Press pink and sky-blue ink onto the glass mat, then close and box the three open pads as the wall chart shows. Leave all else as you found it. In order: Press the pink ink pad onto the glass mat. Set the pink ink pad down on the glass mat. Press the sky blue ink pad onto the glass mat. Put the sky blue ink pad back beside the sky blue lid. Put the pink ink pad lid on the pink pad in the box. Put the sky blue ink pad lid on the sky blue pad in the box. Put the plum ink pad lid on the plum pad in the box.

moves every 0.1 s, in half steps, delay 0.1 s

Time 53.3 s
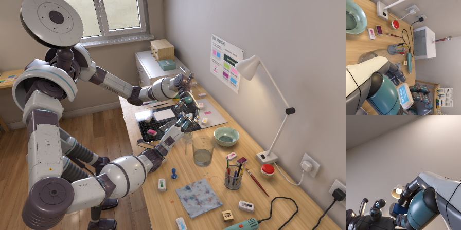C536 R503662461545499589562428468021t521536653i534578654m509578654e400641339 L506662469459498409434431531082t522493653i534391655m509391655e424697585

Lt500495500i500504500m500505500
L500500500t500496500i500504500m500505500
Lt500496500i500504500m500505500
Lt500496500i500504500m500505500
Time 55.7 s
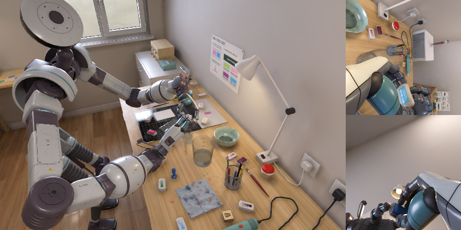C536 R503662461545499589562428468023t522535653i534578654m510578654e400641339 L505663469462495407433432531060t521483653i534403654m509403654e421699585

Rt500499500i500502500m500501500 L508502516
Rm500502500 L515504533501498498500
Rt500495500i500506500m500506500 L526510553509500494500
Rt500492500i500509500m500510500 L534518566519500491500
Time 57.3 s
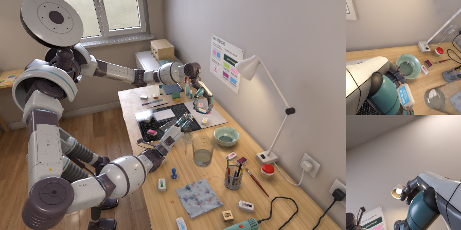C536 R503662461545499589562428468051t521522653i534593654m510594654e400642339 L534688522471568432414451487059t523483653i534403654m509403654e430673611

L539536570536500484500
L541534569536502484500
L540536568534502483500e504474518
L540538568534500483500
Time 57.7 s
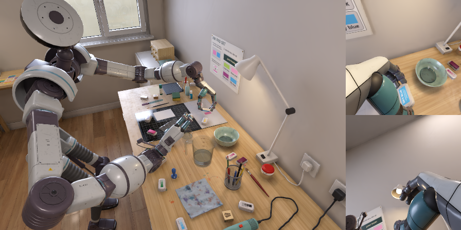C536 R503662461545499589562428468051t521522653i534593654m510594654e400641339 L542696538479586453409466478059t523483653i534403654m509403654e431668614

L540538568534500483500
L540538568534500483500
L540536568534500483500
L539540565534500483500t500475496m500512498
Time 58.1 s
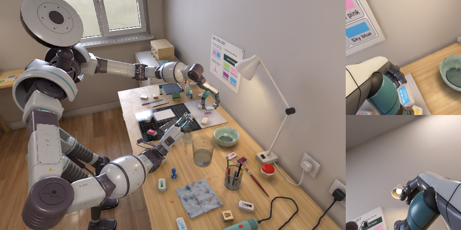C536 R503662461545499589562428468051t521522653i534593654m510594654e400642339 L551705555490597476406483471059t523483653i534403654m509403654e432664617

L536548560531502485500
L531556552527502487500e497504500
L520562534519500491500e497510498
L508564516509500494500e493520493
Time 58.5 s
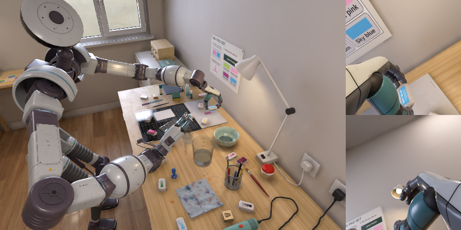C536 R503662461545499589562428468051t521522653i534593654m510594654e400642339 L558716568498600498404498470059t522483653i534403654m509403655e432664617

L502554501e493522493
L500534500e495514494
L500516497e497506498
hold
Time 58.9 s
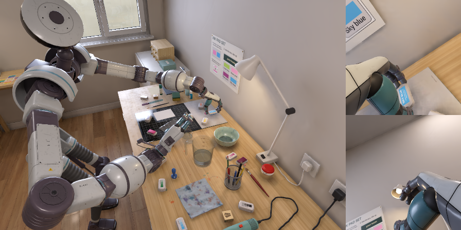C536 R503662461545499589562428468051t521522653i534593654m510594654e400642339 L559725569500600500404500471059t522483653i534403654m509403655e431667615

hold
L500500500
hold
L499506502500498500500
L499512502
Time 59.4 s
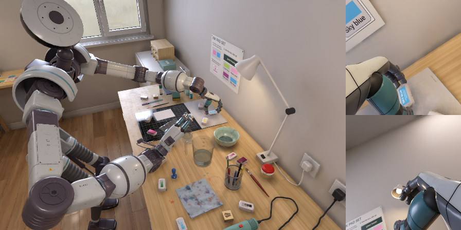C536 R503662461545499589562428468051t521522653i534593654m510594654e400641339 L559726569500600500404500470059t522483653i534403654m509403655e431667615

L500518500
L500518500
L500518500
L500516500
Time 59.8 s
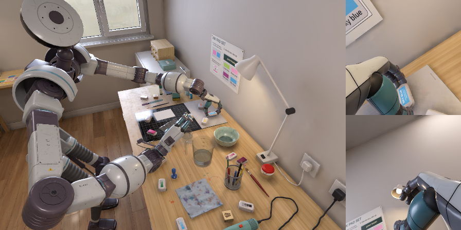C536 R503662461545499589562428468051t521522653i534593654m510594654e400641339 L559729570500600500405500470059t522483653i534403654m509403655e431669614

L498512499501500496500
L498506499502500494500
L497506500502500494500
L497508500502500494500
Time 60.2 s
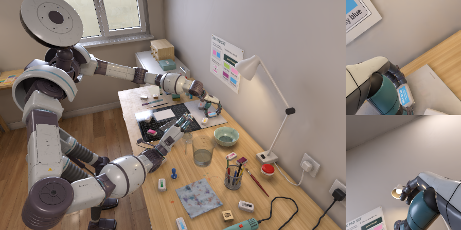C536 R503662461545499589562428468051t521522653i534593654m510594654e400641339 L559731569503600501405503470060t521483653i534403654m509403655e430670614

L497508500502500494500
L497508500502500494500
L497508500501500496500t502475496
hold
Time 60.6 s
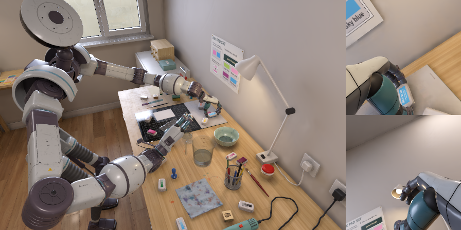C536 R503662461545498589562428468051t521522653i534593654m510594654e400641339 L559731569507600502405507470060t521483653i534403654m509403655e428671615

hold
L499496502
L499480502
L496452495497500500500
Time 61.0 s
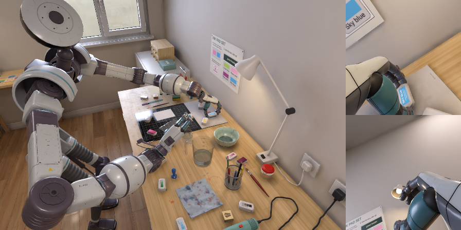C536 R503662461545499589562428468051t521522653i534593654m510594654e400642339 L558730569507600502405507470059t522483653i534403654m509403655e428671616

L492426484493500503500e508472516
L480420466483500510500e509470514
L470428446474500516500e508480506
L465434435467502518500e506488499
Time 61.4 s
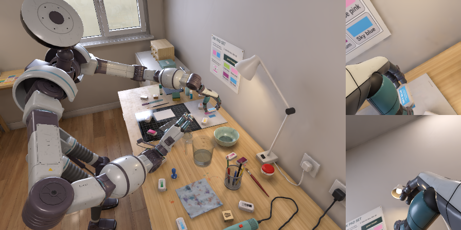C536 R503662461545499589562428468051t521522653i534593654m510594654e400642339 L555715564503600493405501469059t522483653i534403654m509403655e429667619

L463442432466502520500e506494495
L462450433466500520500e506500492
L461458430466500520500e505506489
L463460432466502520500
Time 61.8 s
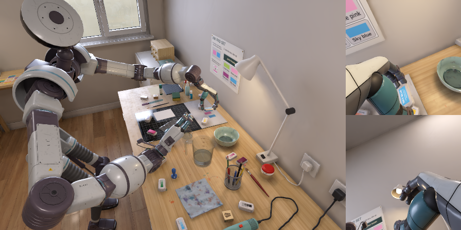C536 R503662461545499589562428468051t521522653i534593654m510594654e400642339 L547703548491595469406482472059t522483653i534403654m509403655e430666618

L463460432465502521500
L461462430465500521500
L461462430464500519500
L461462430464502519500
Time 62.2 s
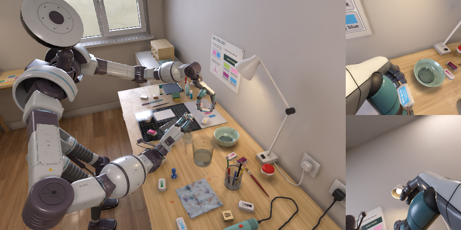C536 R503662461545499589562428468051t521522653i534593654m510594654e400642339 L539694532479582446410463479059t522483653i534403654m509403655e431668615

L463462432466502520500
L461464430466502520500e501520478
L461464430464500519500
L461464430464500519500
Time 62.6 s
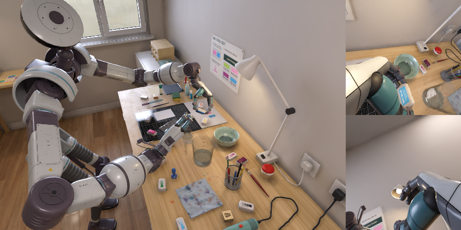C536 R503662461545499589562428468051t521522653i534593654m510594654e400642339 L531685516469562428415448491059t522483653i534403654m509403655e431673610

L461464430466502520500
L460464429466502520500
L460466429466500520500
L461466430464500519500t503475496
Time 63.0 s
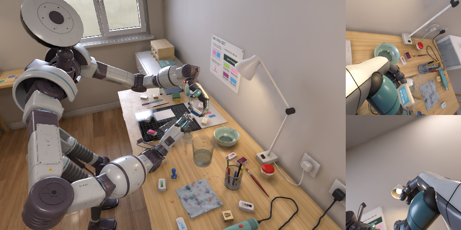C536 R503662461545499589562428468051t521522653i534593654m510594654e400642339 L522676500462537415423436506059t522483653i534403654m509403655e430680604

L463464429466500517500
L461466428467502518500
L459466426467502518500
L461474430472500515500
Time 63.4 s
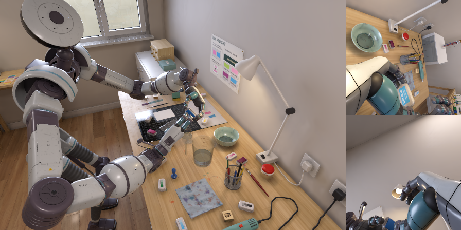C536 R503662461545499589562428468051t521522653i534593654m510594654e400642339 L514667484459510410432431523059t523483653i534403654m509403655e427689595

L465480435480500510500
L471488445488500506500e494516474
L477496454e498508482
L485498467
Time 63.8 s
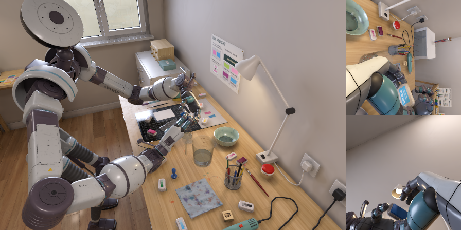C536 R503662461545498589562428468051t521522653i534593654m510594654e400642339 L507662471458496409436430532059t523483653i534403654m509403655e425696586

L489500477
hold
hold
L500500500
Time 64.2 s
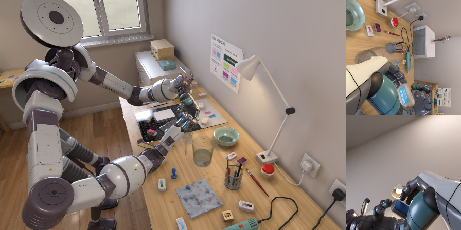C536 R503662461545499589562428468051t521522653i534593654m510594654e400642339 L505662467459496409436430532059t523483653i534403654m509403655e425696584

hold
Rt500502500i500499500m499499500
R502498501t500505500i500496500m499495500
R502498504 Lt500475496i499512499
R502498504t500504500i500496500m500495500
Rt500504500i500497500m500495500
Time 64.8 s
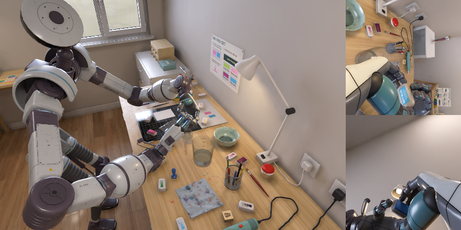C536 R503662461545499589562428468043t522526653i534590654m509589654e401642340 L505662466459496409436430532059t523483653i534402655m509403655e425696584

Ri500497500
Rt500503500i500497500m500501500
Rt500503500i500497500m500501500
Rt500504500i500500501
Ri500501500
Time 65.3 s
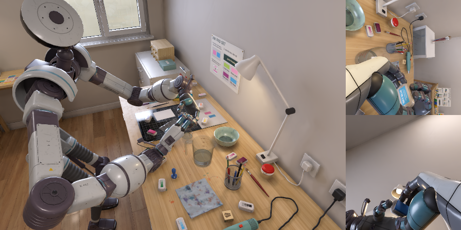C536 R504662461545499589562428468036t522530653i534587654m509588654e401642340 L505662466459496409436430532059t522483653i534403655m509403655e425696584

Ri499498499m500498499
Rt500507499i499495499m500495499
Rt501511497i499493499m500494498
Lt501481497i499509499m500509498
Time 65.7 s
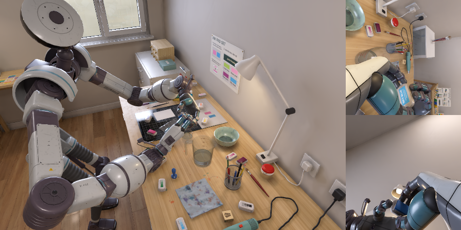C536 R504662461545499589562428468034t522532653i533586654m509587654e401642340 L505662466459496409436430532059t522483653i534403655m509403655e425696584

Rt501512497i500493498m500494498 Lt500494500i500503500m500503500
R500500497i500493499 L500500503t500501500i500499500m500499500
hold
Rt500510498i499495499m500495499 Li500499500
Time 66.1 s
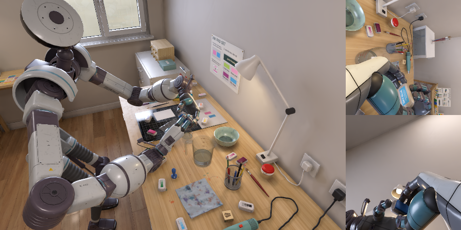C536 R503662461545499589562428468030t522534652i534584654m509585653e401642340 L505662467459496409436430532062t522484653i534401655m509402655e425696584

R498500499i499494499 Lt500501500m500499500
R498500496 L502500504t500503500i500497500m500497500
R492500484 L508500516t500507500i499493500m500492500
R484502471497500500500 L514502532t500508500i499491500m500490500
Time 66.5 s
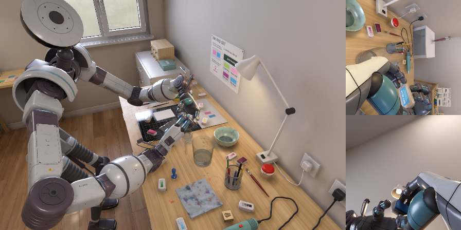C536 R503662460545498589562428468030t521534653i534584654m509584654e400641339 L506662467459496409436430532066t522486653i534399655m509400655e425696584

R477508456490500503500 L519502548502500497500t500508500i499492500m500491500
R474516447484500506500 L518504560506498492500
R477524444474502509500 L513506574513496482500t500502500
R480532449466502513500 L508510585520496475500
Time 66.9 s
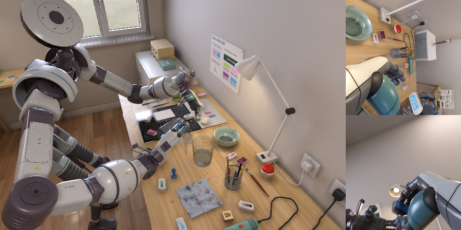C536 R499665450545508589564427474030t521534653i534584654m509584654e393634335 L509663478459501409433432529085t521495653i533390655m509390655e424695590

R481534452463500513500 L506508588523496472500
R481534452463500513500 L504510587524494470500
R482536450463502513500 L502512586525494472500
R483538448462502515500 L502512586526496474500
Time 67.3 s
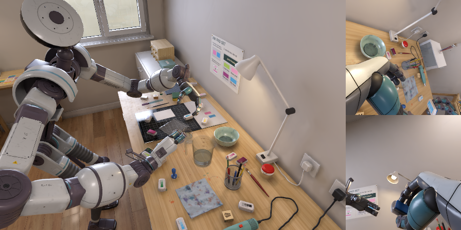C536 R495674439544535582570429493030t521534653i534584654m509584654e381622330 L510666498466525409419444515085t521495653i533390655m509389655e420691604

R481538447464500516500 L504512587528496475500
R481538447464500516500 L503512588528496475500
R481540447464502516500 L503510588529496477500
R480542449466502517500 L505512590531496478500
